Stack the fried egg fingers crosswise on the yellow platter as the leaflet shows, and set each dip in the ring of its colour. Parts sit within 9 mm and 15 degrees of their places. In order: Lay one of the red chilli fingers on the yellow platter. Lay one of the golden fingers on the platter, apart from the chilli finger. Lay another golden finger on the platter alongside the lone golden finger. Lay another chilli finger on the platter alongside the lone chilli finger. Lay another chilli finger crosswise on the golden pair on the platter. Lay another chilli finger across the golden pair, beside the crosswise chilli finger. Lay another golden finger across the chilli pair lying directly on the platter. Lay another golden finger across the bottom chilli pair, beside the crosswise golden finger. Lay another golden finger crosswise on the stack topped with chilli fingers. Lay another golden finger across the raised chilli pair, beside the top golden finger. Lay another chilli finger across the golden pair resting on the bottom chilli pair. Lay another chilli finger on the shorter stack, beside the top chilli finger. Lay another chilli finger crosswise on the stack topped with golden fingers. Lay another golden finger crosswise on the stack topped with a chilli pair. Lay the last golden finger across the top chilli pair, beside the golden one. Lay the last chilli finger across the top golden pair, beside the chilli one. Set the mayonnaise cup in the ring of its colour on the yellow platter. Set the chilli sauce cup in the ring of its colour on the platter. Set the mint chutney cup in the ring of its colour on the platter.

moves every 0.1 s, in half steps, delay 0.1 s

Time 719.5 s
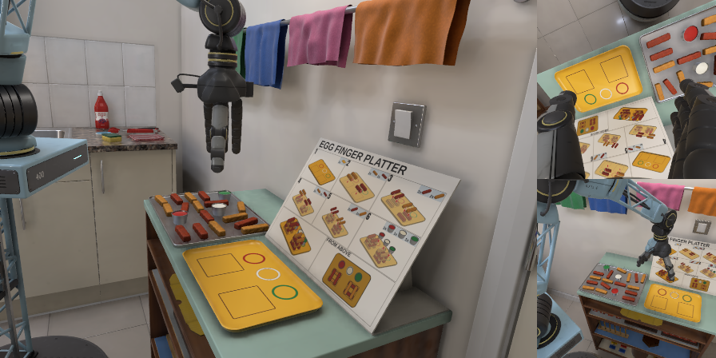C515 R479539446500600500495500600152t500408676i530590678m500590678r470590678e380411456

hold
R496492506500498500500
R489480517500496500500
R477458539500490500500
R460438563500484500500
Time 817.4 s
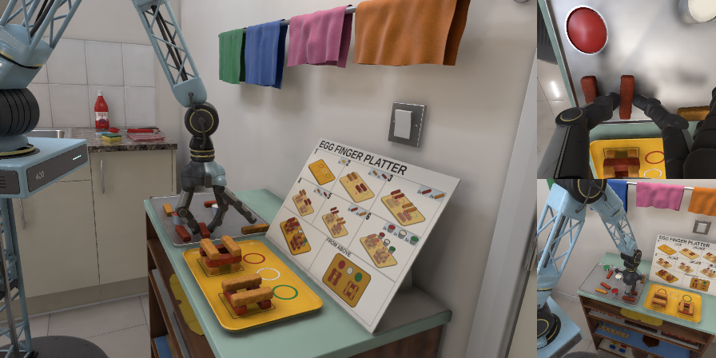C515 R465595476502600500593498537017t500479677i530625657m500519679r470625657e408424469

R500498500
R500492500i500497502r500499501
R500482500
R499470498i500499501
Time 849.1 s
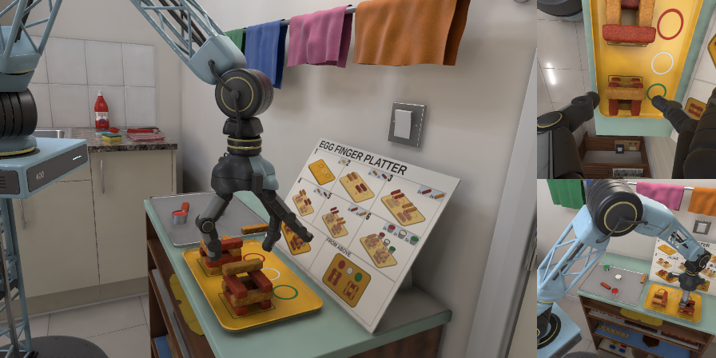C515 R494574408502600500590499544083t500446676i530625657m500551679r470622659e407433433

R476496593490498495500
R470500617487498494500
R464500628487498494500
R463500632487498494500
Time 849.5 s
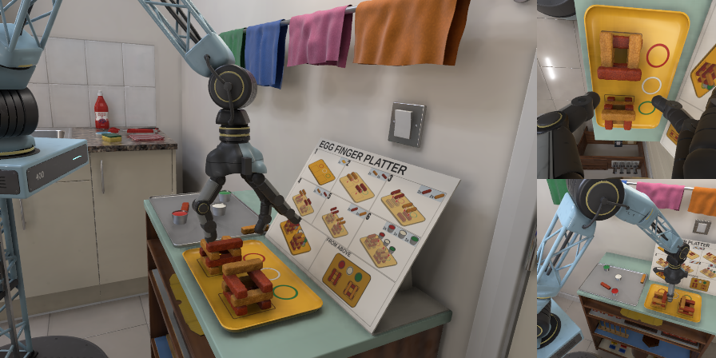C515 R490574424505600494589498545083t500446676i530625657m500551679r470622659e403425446

R462500628490498495500e478468581
R465500627490498495500e478476560
R470502621490498497500e484482553
R475504619492498497500e491488561
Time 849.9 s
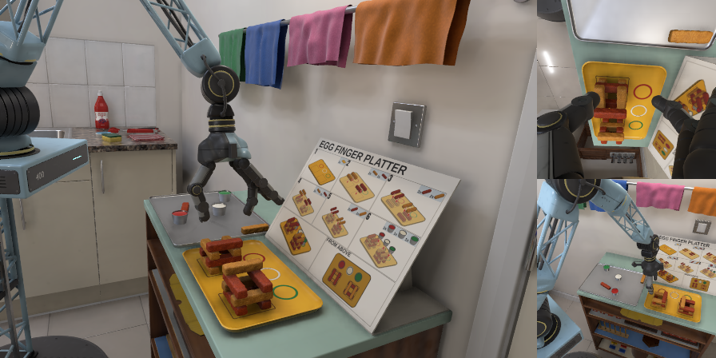C515 R482573453510598485589498546083t500446676i530625657m500551679r470622659e399419462

R491512615492498497500e509498567
R511524612492498497500
R539540594495498498500
R567552562495500498500
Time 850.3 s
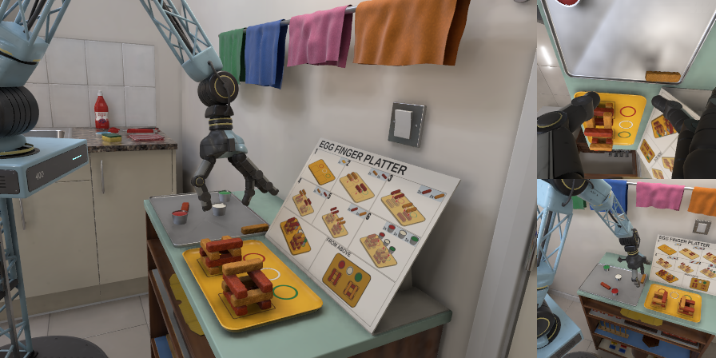C515 R481577476512597479588499548083t500446676i530625657m500551679r470622659e400418476

R579554527495500498500
R564542505
R538524498
R516508496
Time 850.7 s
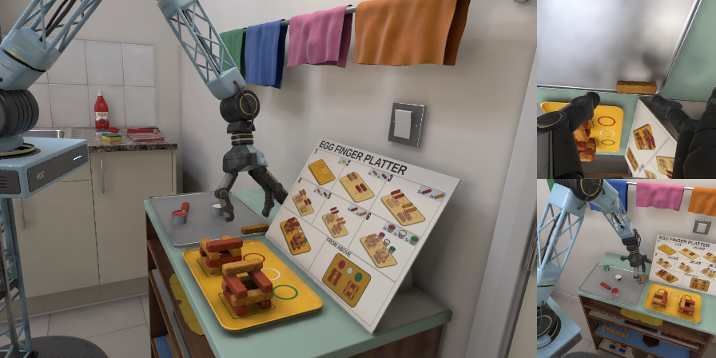C515 R495587482513596476588500547083t500446676i530625657m500551679r470622659e415428483

hold
R501500497499498498500
hold
hold
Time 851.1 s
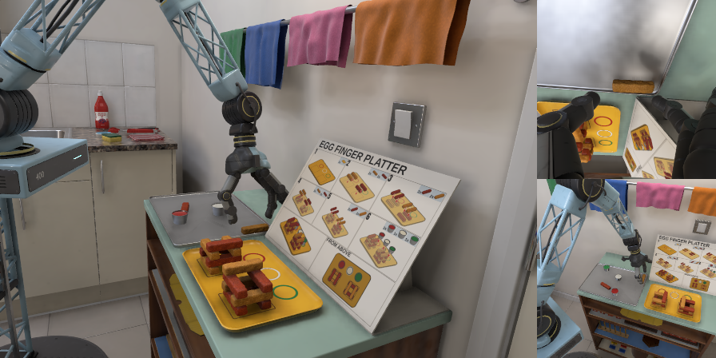C515 R496587482514596476588499548083t500446676i530625657m500551679r470622659e416429483

R503506501
R506512504
R508522505
R508524505
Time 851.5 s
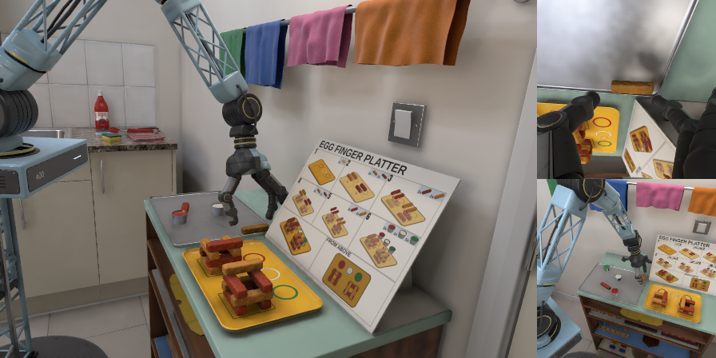C515 R497589482514596476588499548083t500446676i530625657m500551679r470622659e417430483

R505520502
R503510501
R497504497
R492500497
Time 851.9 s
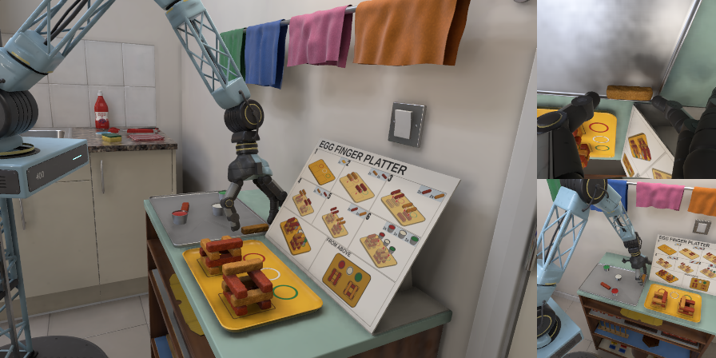C515 R498592482514596476588499548083t500446676i530625657m500551679r470622659e420432484

R486500492
R484498491
R484500491
R490500495
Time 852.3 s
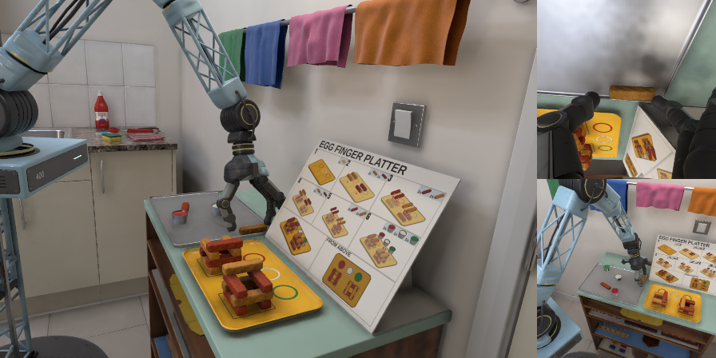C515 R495592481514596476588499548083t500446676i530625657m500552679r470622659e419431484

R503500501
R513500506
hold
R505500502
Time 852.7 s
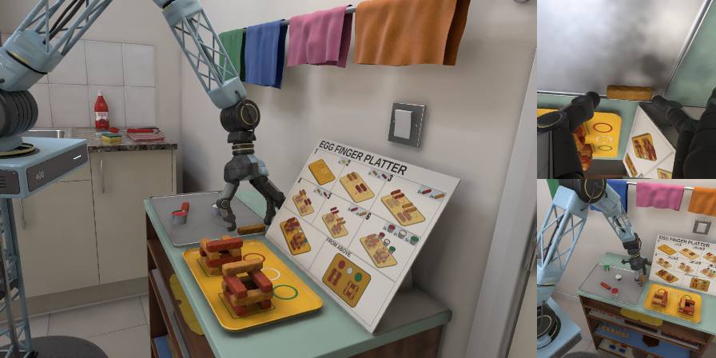C515 R495592481514596476588499548083t500446676i530625657m500552679r470622659e419431484

hold
R500500500
hold
R501504502
R501506502500502500500
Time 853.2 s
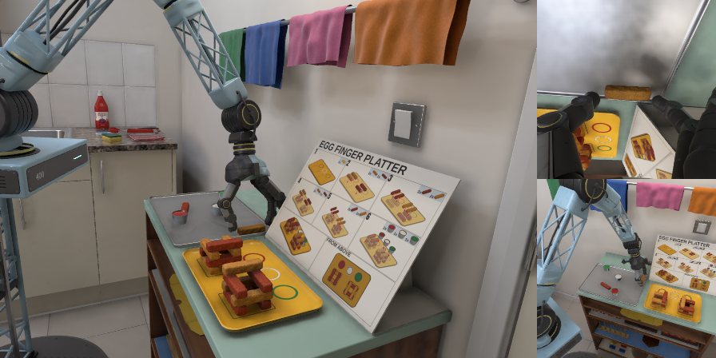C515 R496592481514596476588499548083t500446676i530625657m500552679r470622659e419432484

R501512502
R500514500t500502500m500499500r500503498
R500510500t500505500m500495500
R500506500
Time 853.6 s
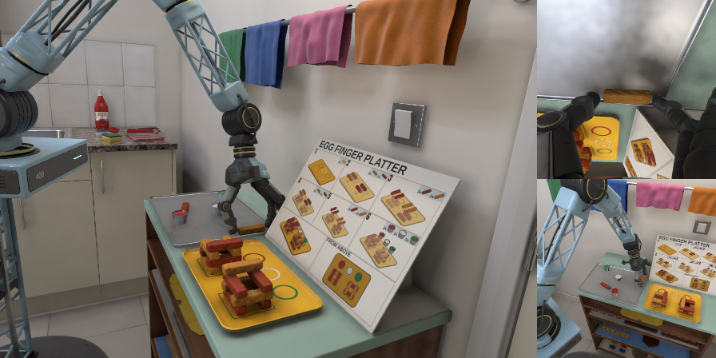C515 R496595482514596476588499547082t500446676i530625657m500551679r470623658e421433485

Rt500505500m500495500
Rt500505500m500495500
hold
Rt500505500m500495500
Rt500505500
hold
R500500500t500505500m500495500
R500496500
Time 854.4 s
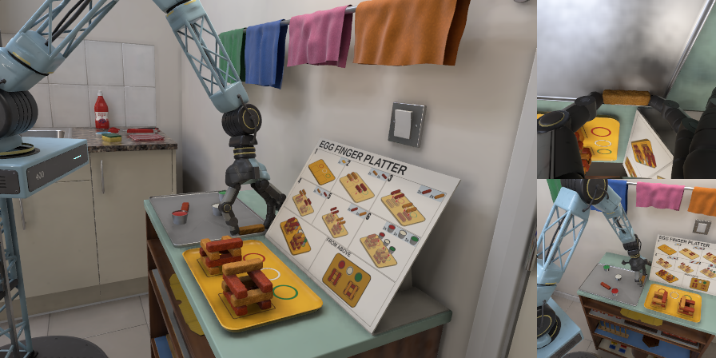C515 R496595482514596476588499548073t500451676i530625657m500547679r470625657e421433485

R500492500t500500499
R500482500t500501499i500499501m500498499r500499501
R499470498i500498501m500498499r500498502
R494446500t500502500i500498502r500497503
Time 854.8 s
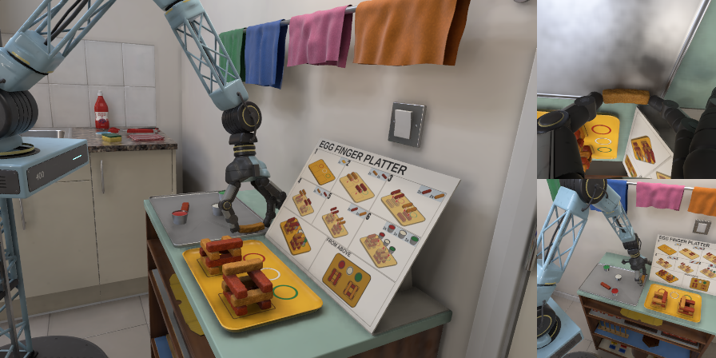C515 R496593482514596476588499548072t500451676i530625657m500546679r470624657e420432485

R484424502r500497503
R460408503i500498502
R440406493i500499501r500499500
R438424455500502500500
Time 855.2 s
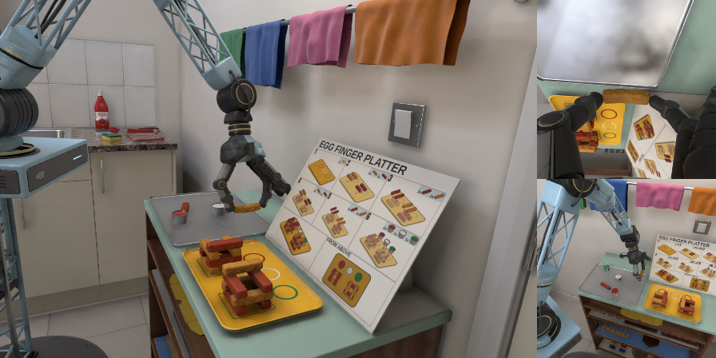C515 R492580482514596476588499548073t500451676i530623659m500547678r470622660e409424483

R453446413r500501499
R484472382e466484445
R509488374501502502500
R526500374
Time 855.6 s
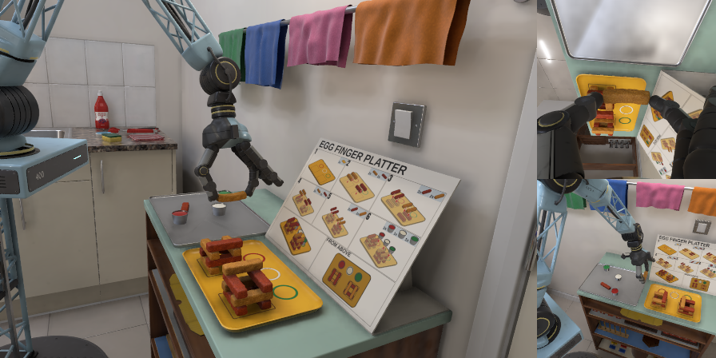C515 R484567464514596476588498547073t500451676i530623659m500547678r470619662e395415476

R533502376
R533500376498502501500
R535498375
R535500375
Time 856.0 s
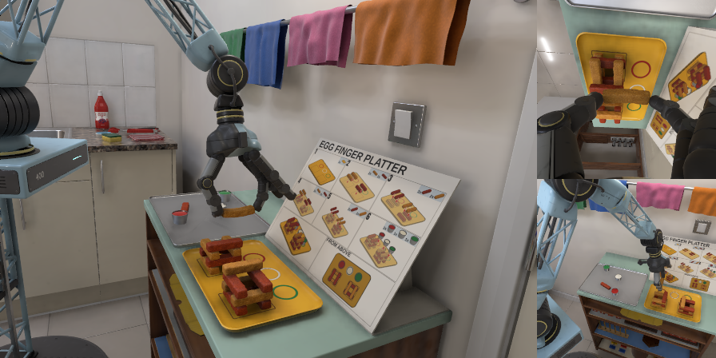C515 R490567439513596476589499546073t500451676i530623659m500547678r470620662e399418464

R533500376499502498500
R529502375
R526508378499502498500e519530433
R521522389
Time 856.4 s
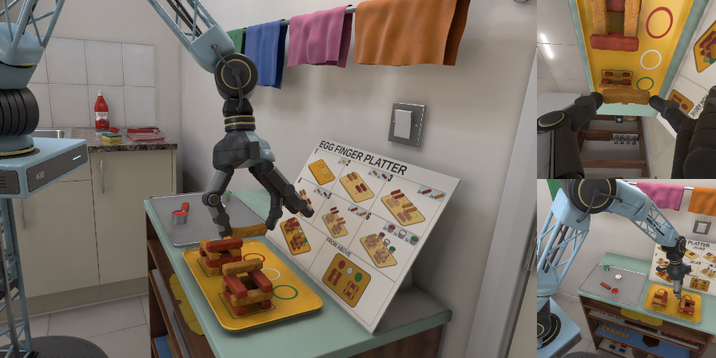C515 R496567417513596476589499545073t500451676i530623659m500547678r470620662e403423452

R514536409
R507536440
R504526466
R501512487
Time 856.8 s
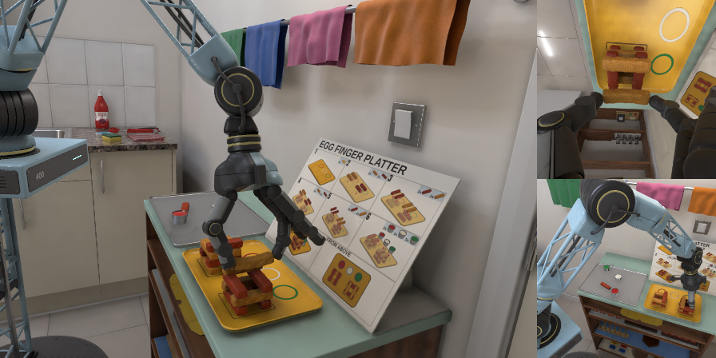C515 R500574397513596476589499545073t500451676i530623659m500547678r470620662e408430441

hold
hold
hold
R500510500500502500500
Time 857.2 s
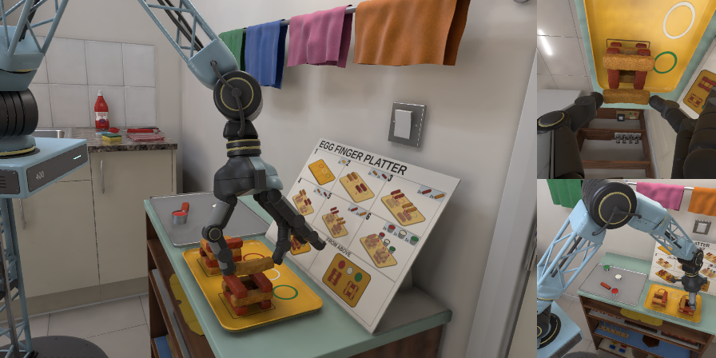C515 R500575396513596476589499545073t500451676i530623659m500547678r470620662e408431440

R501520497500504500500
R501528497
R500524500r500503497
R498516501t500501500m500499500r500504496
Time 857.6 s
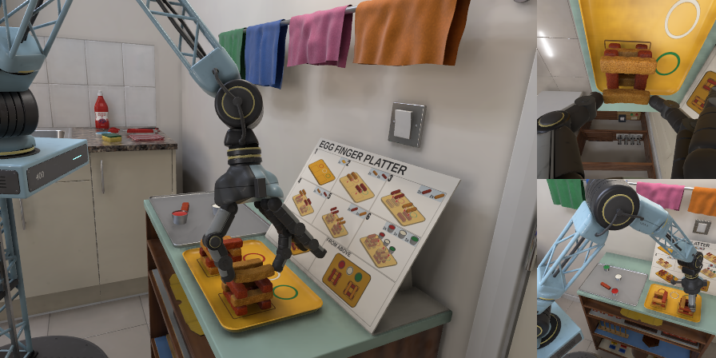C515 R500579396513596476590499543073t500451676i530623659m500547678r470620662e411433439

R501508502t500497500i500501499m500503500r500505496
Rt500495500i500502498m500505500
Rt500495500m500505500
Ri500503497r500505496
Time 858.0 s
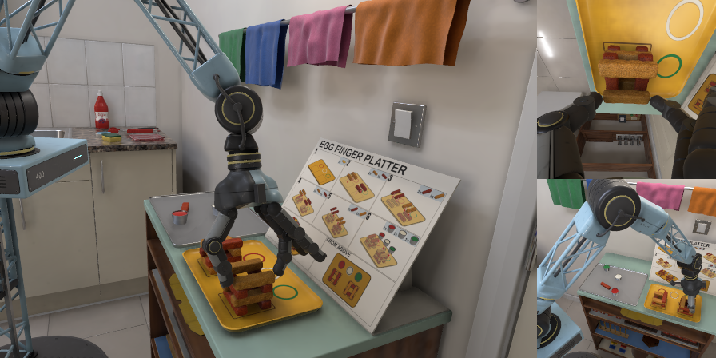C515 R500581396513596476590499543078t500448676i530622659m500550678r470621660e412434439

hold
Rr500502498
hold
R498488501i500504496
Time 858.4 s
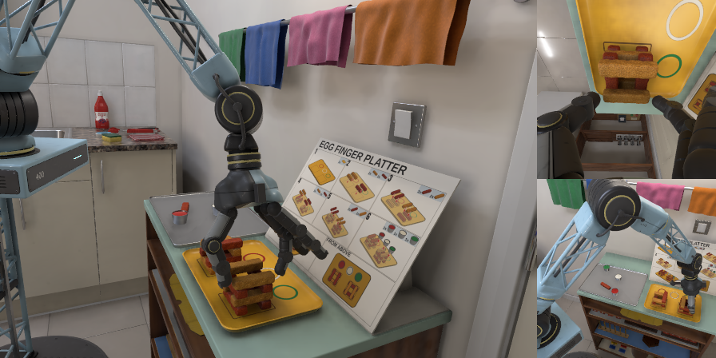C515 R500581396513596476590499543083t500446676i530622659m500552678r470625657e412434439

R498476501t500502500i500503497m500498500
R496462506t500505500m500495500
R492460514500502500500t500509500m500491500
R484470536503504501500t500511500i500503497m500489500
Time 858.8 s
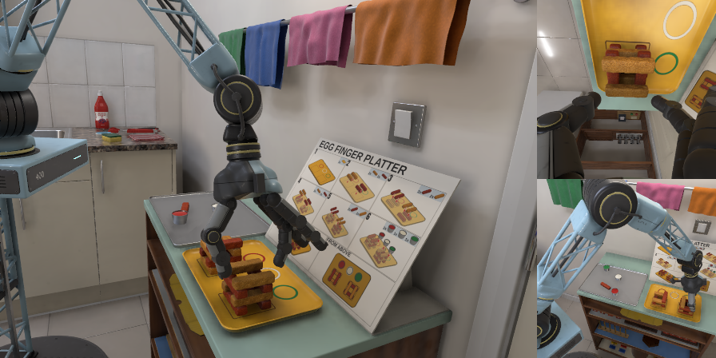C515 R500577396513596476590499543080t500447676i530622660m500551678r470625657e410432440

R473488562505504502500t500512500m500488500
R461498588505506502500t500512500m500488500
R451500607507508502500t500512500m500488500
R446498620507508502500t500512500m500488500
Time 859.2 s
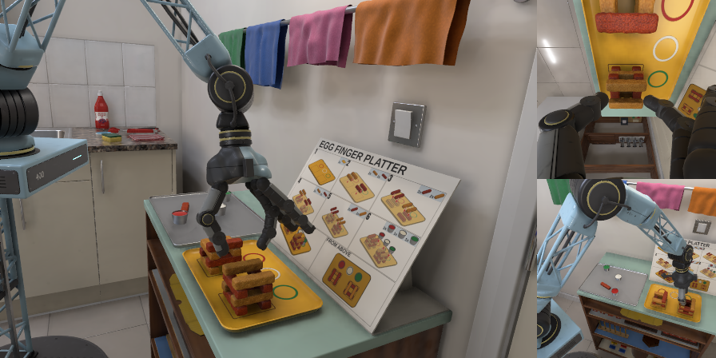C515 R493573410512597478592498540052t500461676i530621660m500536678r470625657e405426446

R444500620510508503500m500493500
R445500618510508503500t500502499i500503497m500498499r500498501
R446500620510508503500t500501500i500504496m500498500r500500499
R446500620510508503500t500504500m500496500r500501499e469476538
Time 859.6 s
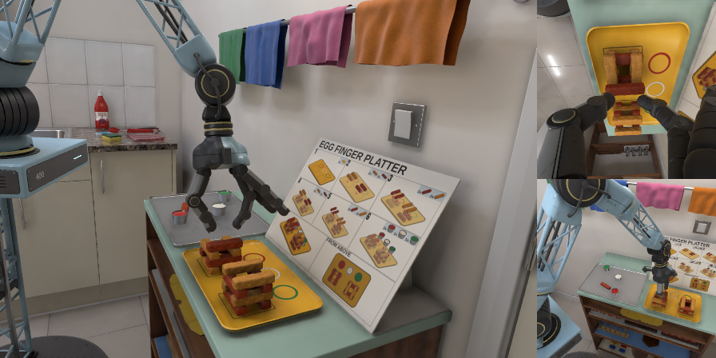C515 R483573432510598482594497535034t500470676i530621661m500527678r470624657e399419457

R446500620510510503500t500501500i500504496m500499500r500501500e470478533
R446500620510510503500t500501500i500503497m500499500r500499501
R446500620510508503500t500502500i500505496m500498500r500499501
R444500622510508503500t500501500i500505496m500498500
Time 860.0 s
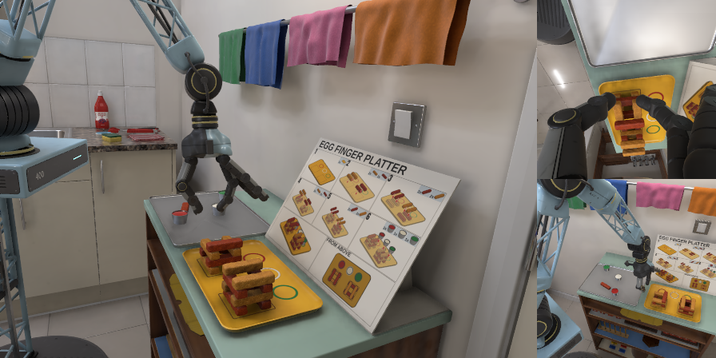C515 R472573456508599487596496528031t500471676i530620661m500525678r470625657e392415466

R446500620510508503500i500504497r500499501
R446500620511508502500t500502500i500503497r500501499
R446506620511508500500t500501500i500501499m500499500r500499501
R446518620511510500500i500502498r500501499
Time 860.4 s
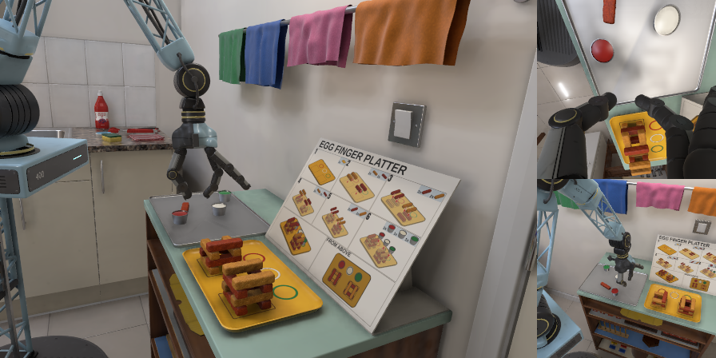C515 R460573481507599493597495523028t500472676i530623659m500524678r470623658e386411474

R445534618509510501500t500501500i500504497
R452548609509508501500
R459556593509506501500i500502498
R470546565507504502500m500501500
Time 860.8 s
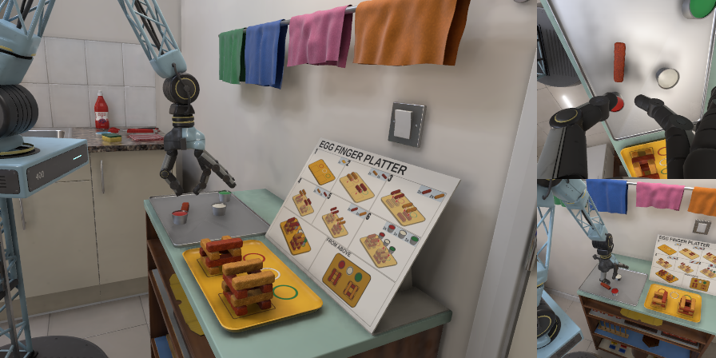C515 R448580507507600498599494515026t500474676i530624657m500523678r470624657e387411483

R482530541
R490514519
R496506506502500499500
R500500500
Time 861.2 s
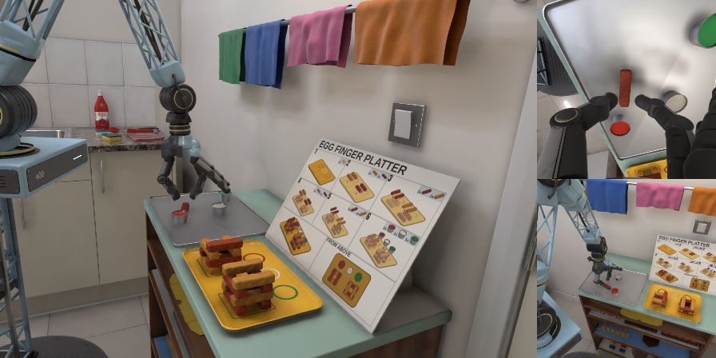C515 R444586514506600500599494514027t500474676i530625657m500524678r470624657e392414489

hold
hold
hold
R500512500
R500524500
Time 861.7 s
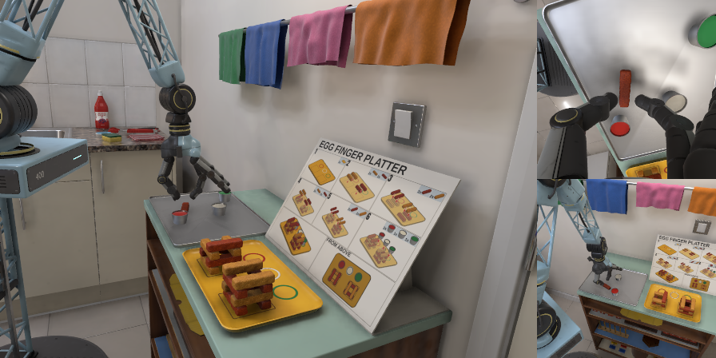C515 R444586514506600500599494514027t500474676i530625657m500524678r470624657e392414488

R500536500
R500536500t500501500m500498500
R498526501t500504500m500495500
R500514500
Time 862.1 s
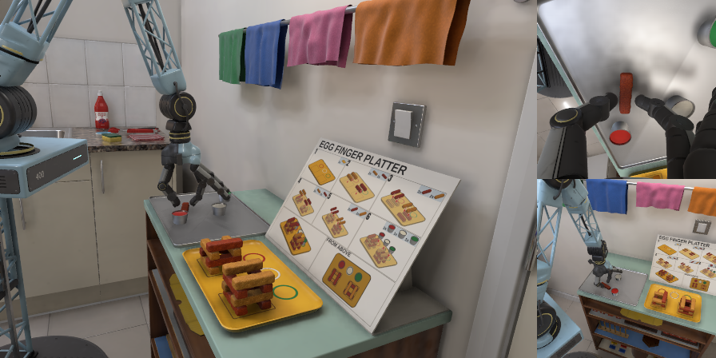C515 R444592514506600501599494514026t500474676i530625657m500524678r470624657e398417491

R499506498t500504500m500495500
R500502500t500504500m500495500
Rt500504500m500495500
Rt500505500m500494500
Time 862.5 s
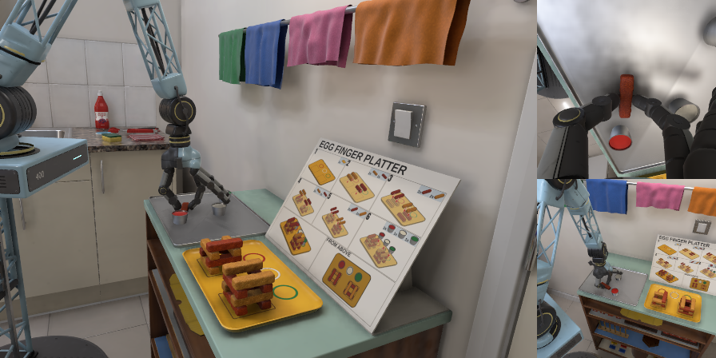C515 R444594514506600500599494514018t500478676i530625657m500519678r470624657e399418492

Rt500505500m500494499
Rt500506500m500496499
Rt500502499i500499501m500495498r500499501
R500498500t500502499i500497502r500498502
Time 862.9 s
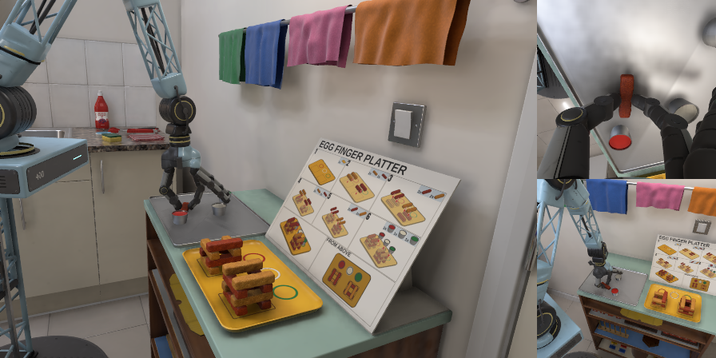C515 R444594514506600500599494514015t500480677i530625657m500518679r470624657e399418492

R500492500t500502499i500497503m500494498r500497503
R500484500i500497502
R501472497i500498502r500498502
R505448490500504500500
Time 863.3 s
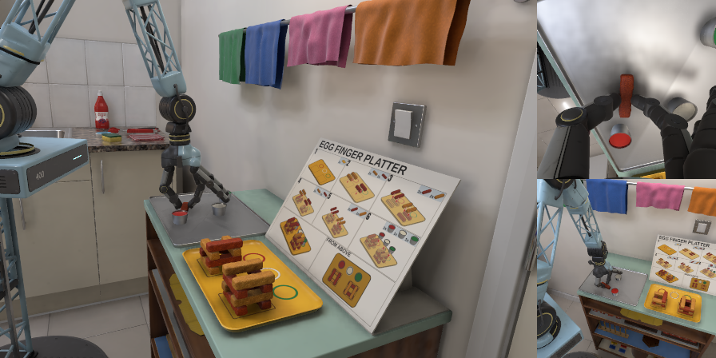C515 R444592514506600501599494514014t500479677i530622659m500517679r470622659e398417491

R508426477500510500500r500500499
R518416452501524502500
R532424428501536502500
R546446403501548502500
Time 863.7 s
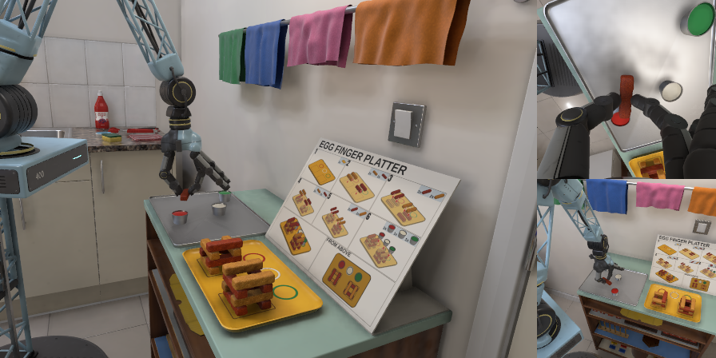C515 R446579510506600500600494506014t500479677i530621661m500517679r470619662e386411485

R552470385500554500500
R555488376500558500500
R556496373500560500500e528512466
R556500373498560501500e535516467
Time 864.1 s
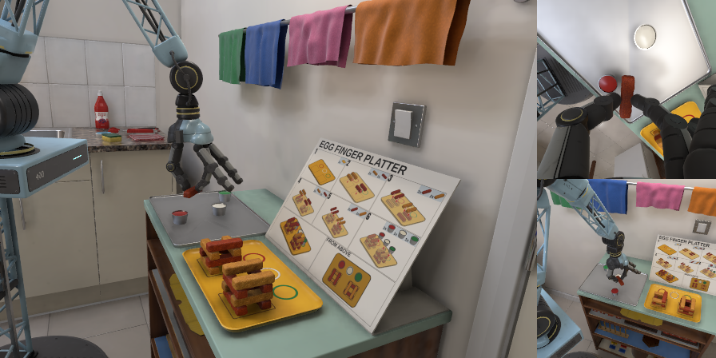C515 R456571488506600499595494470014t500479677i530621661m500517679r470617664e383410478

R557500375497560499500
R557500375497560499500
R556500378497560499500
R550504386498554501500
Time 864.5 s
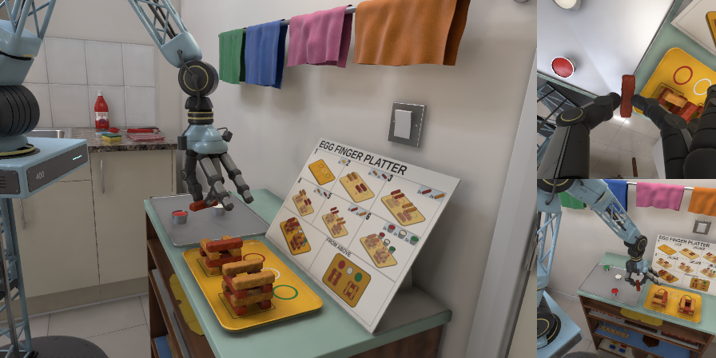C515 R468571463504600496574494433014t500479677i530621661m500517679r470617664e390413472

R543508402499546498500
R531514430499532498500
R519516456497520499500
R508512482
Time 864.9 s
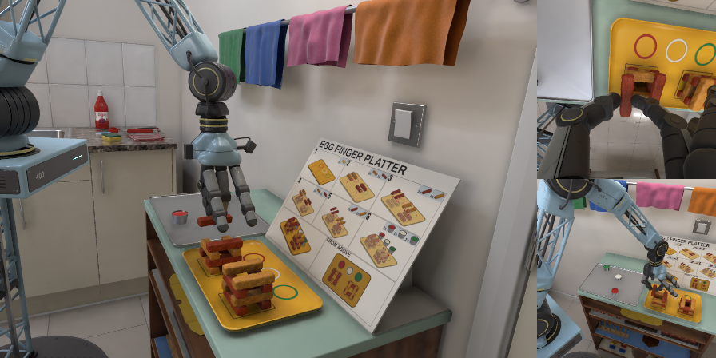C515 R477573442503600496548495412014t500479677i530621661m500517679r470617664e399418467

R502504495
R498500501499500498500
hold
hold
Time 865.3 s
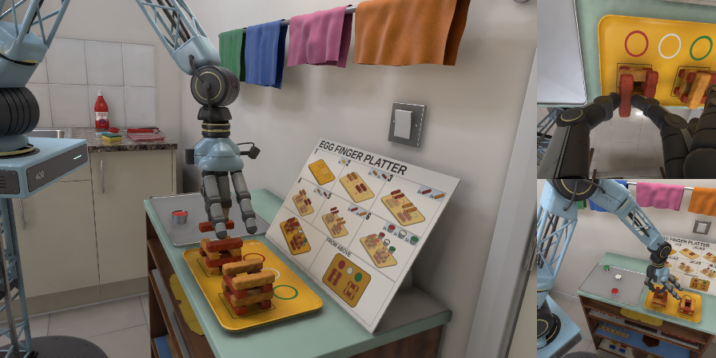C515 R478574440503600494544494411014t500479677i530621661m500517679r470617664e401419466

R500500500
hold
R500510500
R500518500500498500500
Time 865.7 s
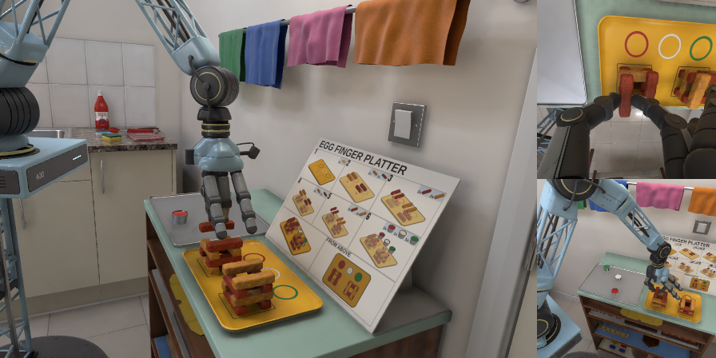C515 R478574440503600494544494411014t500479677i530621661m500516679r470617664e401419466

R500526500
R500526500r500503498
R498518501t500501499i500501499m500498499
R498510501t500498499i500503498m500502499r500505496
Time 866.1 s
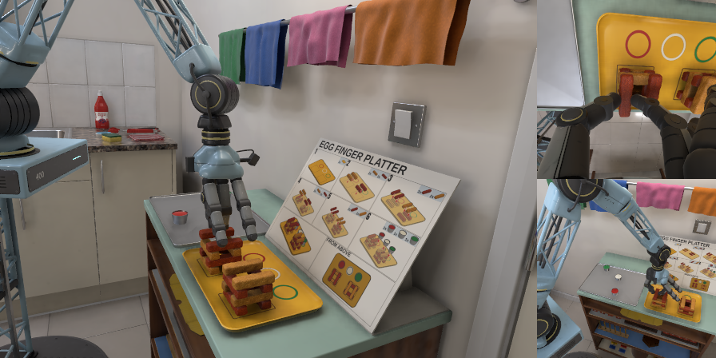C515 R478579440503600494545494411014t500479677i530621661m500516679r470617664e404421466

Rt500496499i500504496m500506499r500506495
Rm500506499r500505495
Rt500497500i500502498m500505500
Ri500505496r500503497
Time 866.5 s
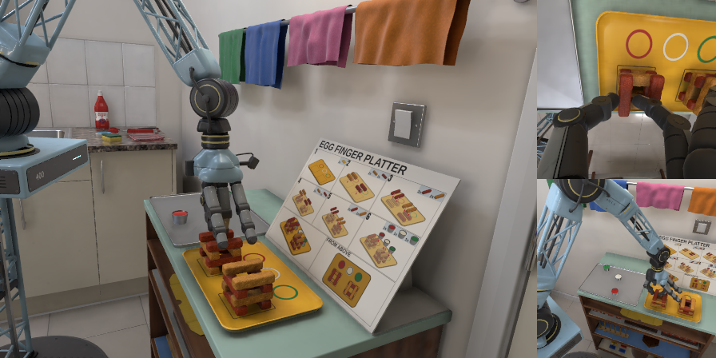C515 R478580440503600494545494411021t500477676i530621660m500521678r470622659e405422466

R500498500r500503497
R500490500i500503497r500503497
R500478500t500498500m500502500r500503497
R500464504t500495500m500505500r500503497
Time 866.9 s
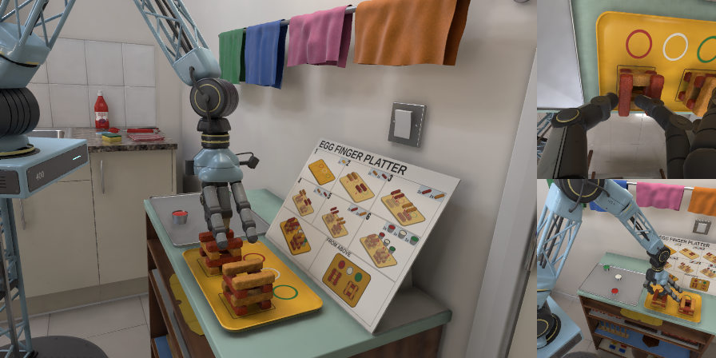C515 R478579440503600494545494411024t500475676i530625657m500523678r470620661e404421466

R499458513t500491500m500508500r500503497
R497468536501498502500t500489500m500510500
R493486560t500488500m500511500r500506494
R492498591501496502500
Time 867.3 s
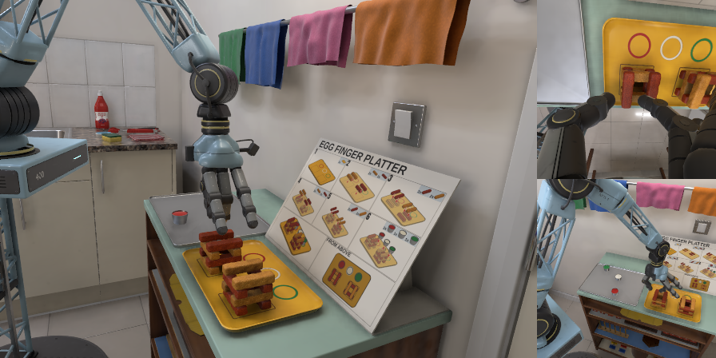C515 R478572443503600495545494411039t500468676i530625657m500530678r470618663e399418468

R489500611500494500500
R489500622502494499500
R488500625503494501500e489492539
R488500625e493496537
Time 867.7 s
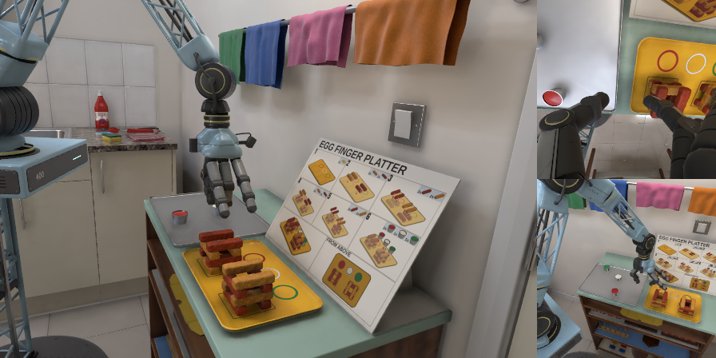C515 R476572461503600495548494412054t500460676i530625657m500537678r470619662e397416477

R486504625503494501500
R489516627503494501500
R490530624503494501500
R490546613503496501500
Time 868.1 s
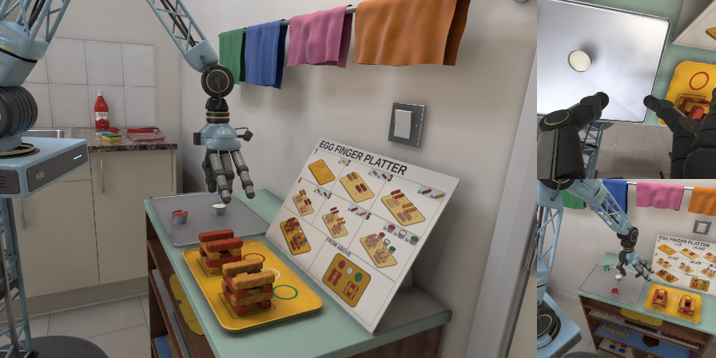C515 R473573489502600496552495414055t500460676i530625657m500538678r470619662e396416485

R489554599503496501500
R491548572
R496532546502498499500
R500514522
